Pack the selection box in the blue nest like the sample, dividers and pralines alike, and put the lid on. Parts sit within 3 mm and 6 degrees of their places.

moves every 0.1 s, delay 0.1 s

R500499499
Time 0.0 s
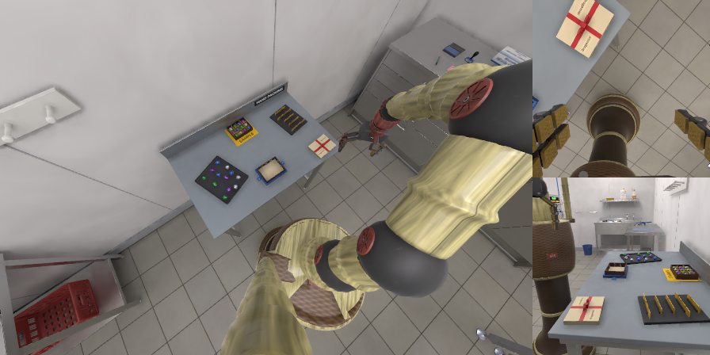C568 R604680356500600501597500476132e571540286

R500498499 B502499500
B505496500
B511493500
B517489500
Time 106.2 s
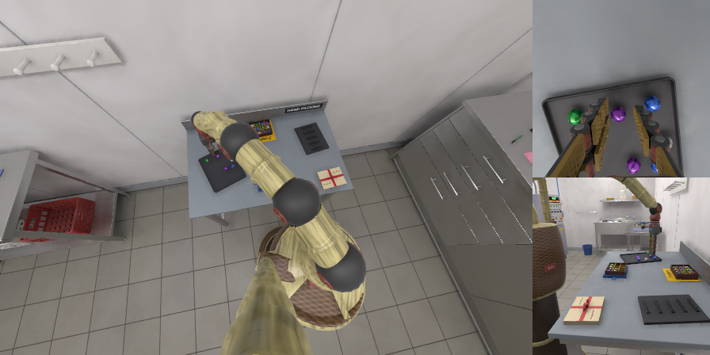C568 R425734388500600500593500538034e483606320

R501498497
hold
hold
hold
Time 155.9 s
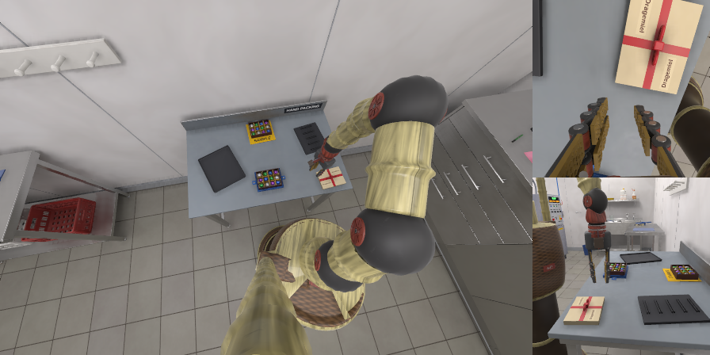C568 R573727352499600500546500411035e564563308

R546505495500513498500
R537506495500510498500
R523507497500506499500
R511507499
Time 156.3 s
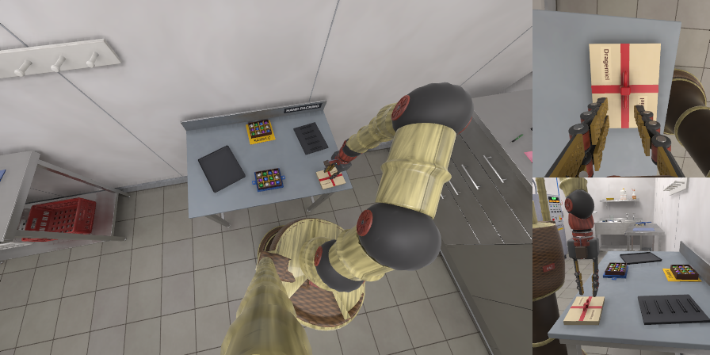C568 R592730350499600500528500404035e576566308

R503505499500501499500
hold
hold
hold
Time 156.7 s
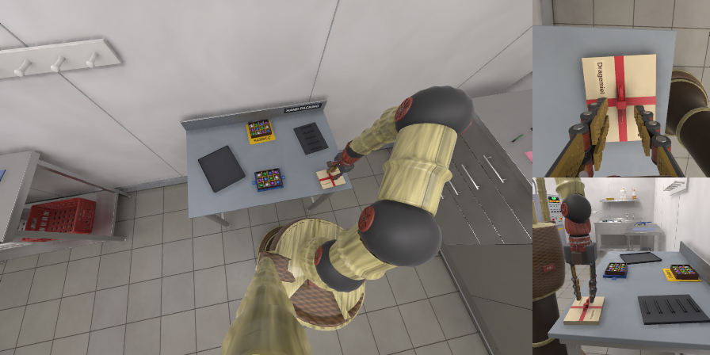C568 R595732349500600500525500403035e578568309

hold
hold
hold
R499499500
hold
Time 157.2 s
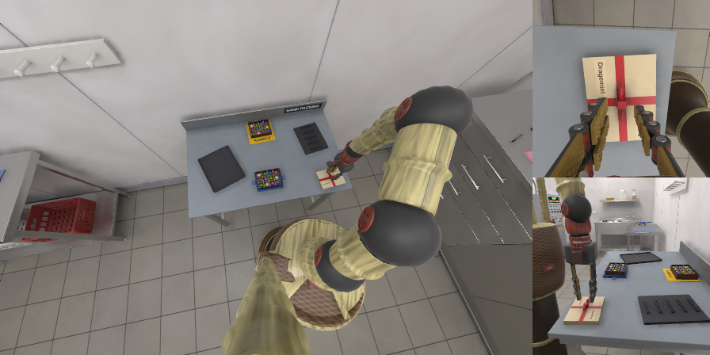C568 R595732350500600500525500403035e578568309

hold
hold
R504505499
R506513498
R504515498500499500500
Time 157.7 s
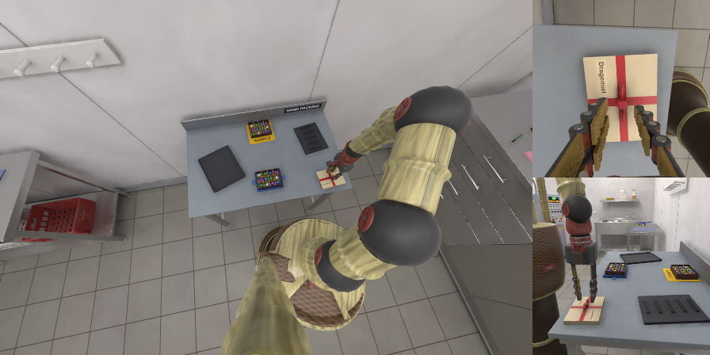C568 R595733350500600500525500403035e578569310

R501512499
R500506499
hold
hold
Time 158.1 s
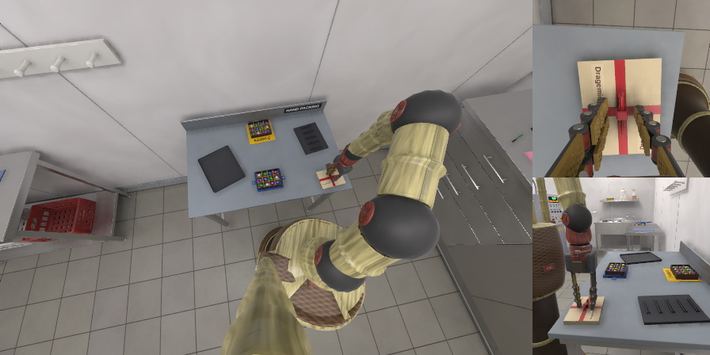C568 R596739349500600499526499403035e580573312

hold
hold
R500498499500500500476
hold
hold
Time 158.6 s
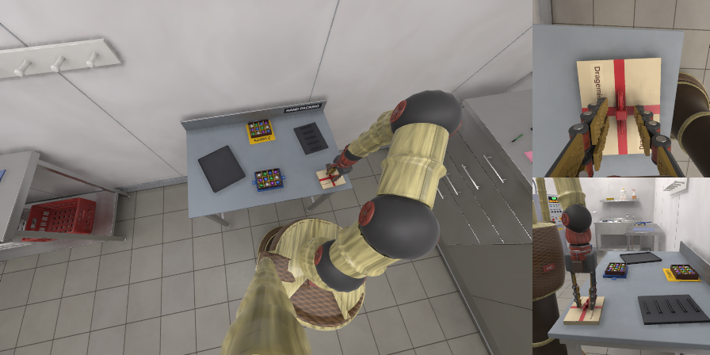C568 R596739349500600500526500403035e580573312

R500499499
hold
hold
hold
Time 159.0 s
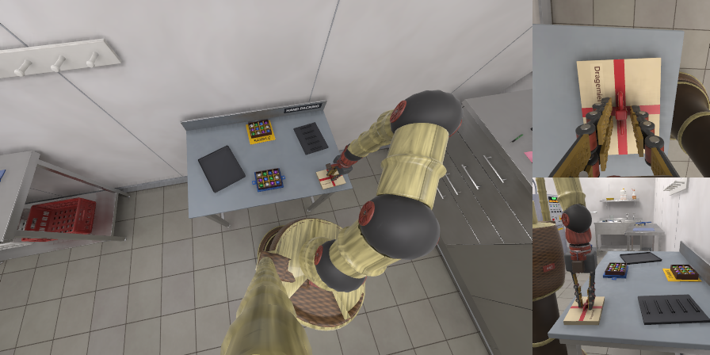C568 R596739350500600500526500403020e580573312

hold
R500493499
R500484499
R495474499
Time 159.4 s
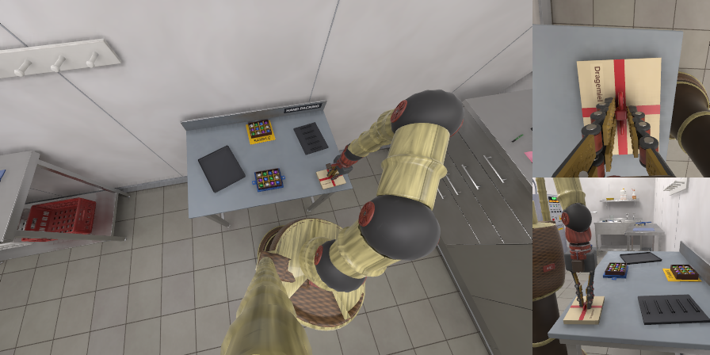C568 R596737349500600500526500403015e580573311

R485466498
R469468498500501500500
R452481498
R440494497499502501500
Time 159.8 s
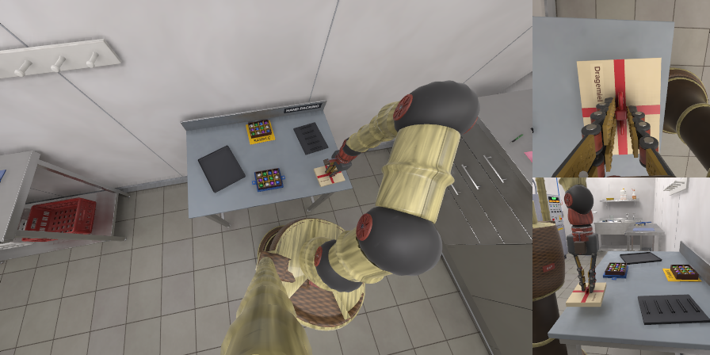C568 R587725350501600500525500403015e573563306

R436499498500502501500
R437499498500502501500
R437499497
R438499496500501501500
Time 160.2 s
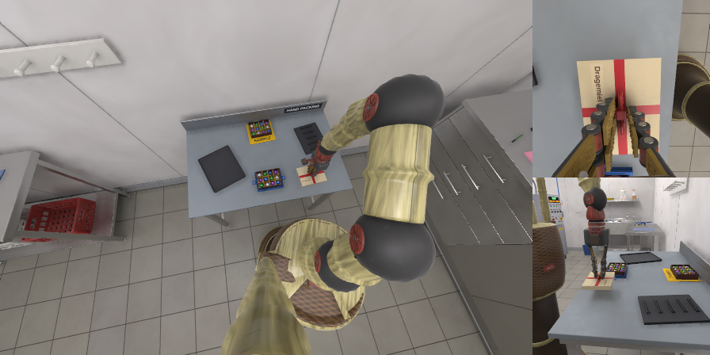C568 R561725349501600500523499403015e558560306

R438499496500502501500
R438499497500502502500
R437499497500502502500
R439499497
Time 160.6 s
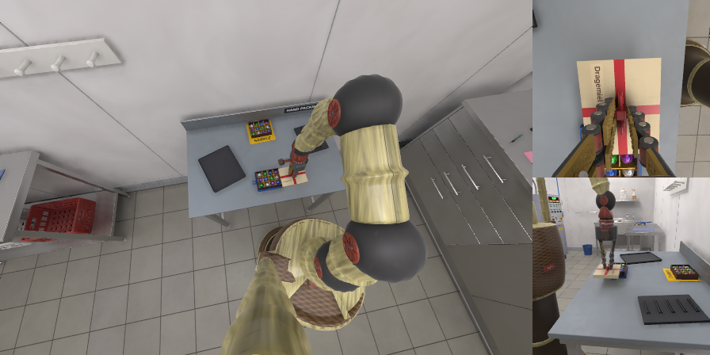C568 R534725348501600500521500402015e542560306

R441499497500502501500
R447500498
R456501498
R470503498500501502500
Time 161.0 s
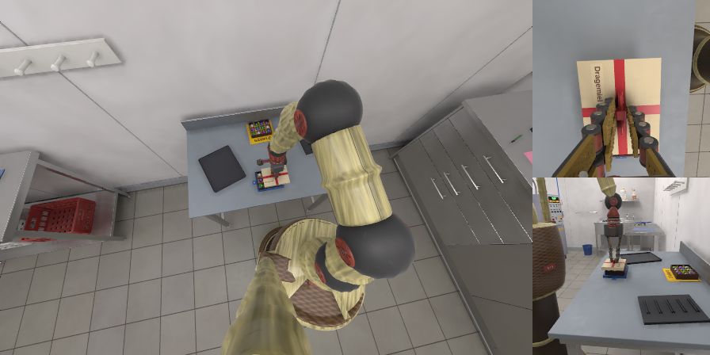C568 R511725348501600500519500402015e527561305

R485507499
R495506500
hold
hold
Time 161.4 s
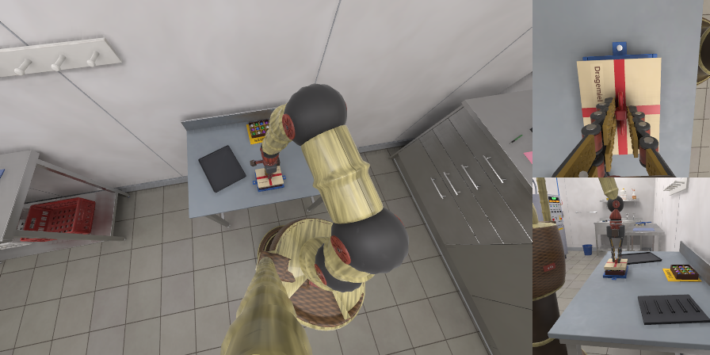C568 R504728348500600500518500402015e522564306

hold
hold
hold
R501499498
hold
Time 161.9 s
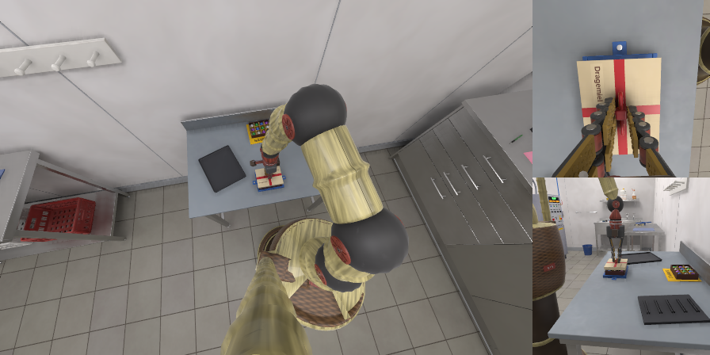C568 R504728348500600500518500402015e522564306

hold
hold
R501499499
R500502499
R500504499
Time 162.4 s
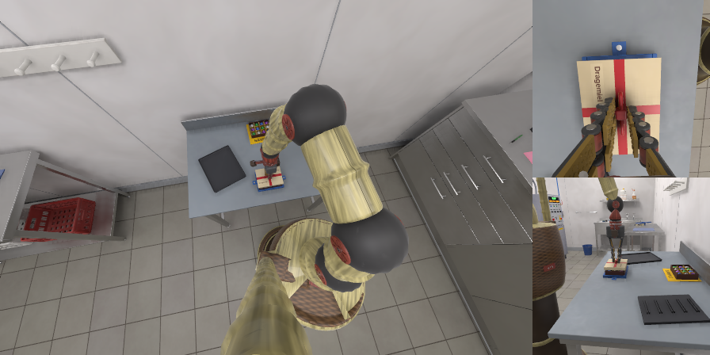C568 R504728347500600500518500402015e522564306

R501504499
R501503499501500500500
R501504499
R501504498
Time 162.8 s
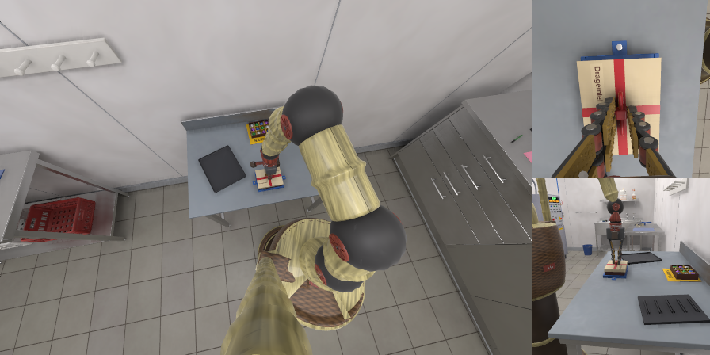C568 R504731347500600500518500402015e522566307

R500504498
R500504499
R501503499
hold
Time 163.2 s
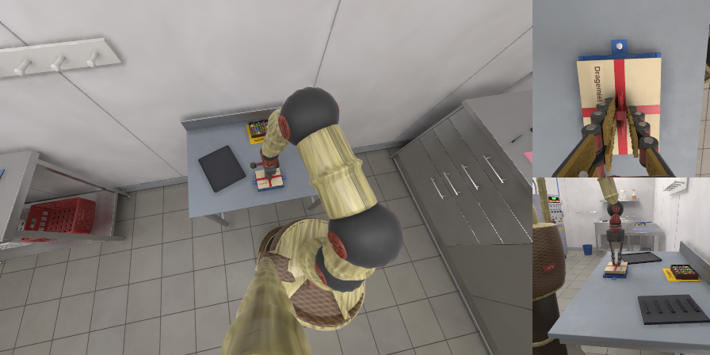C568 R504733347500600500518500402015e521568309

hold
R501499498500500500524
hold
hold
hold
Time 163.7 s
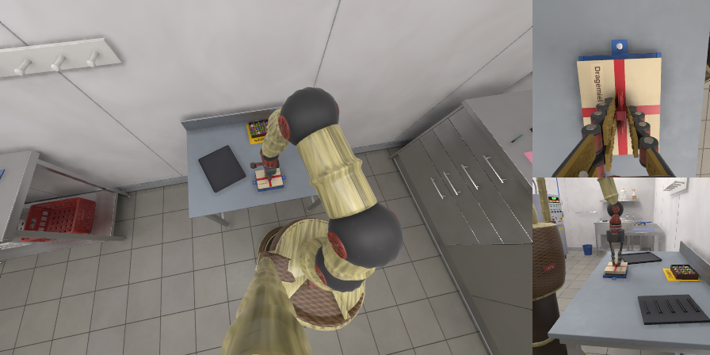C568 R504733347500600500518500402016e521568309

hold
hold
hold
hold
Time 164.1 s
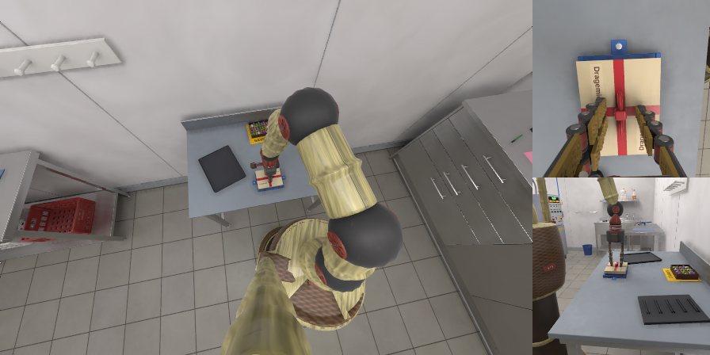C568 R504733347500600500518500402039e521568309

R501497499
R501491499
R501482499
R500471499
R500463499
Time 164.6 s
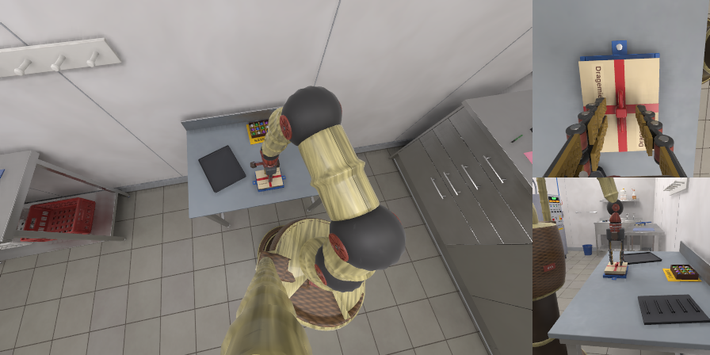C568 R504730347500600500518500402040e522566307

R501461499
R501465499
R501474499
R500482500
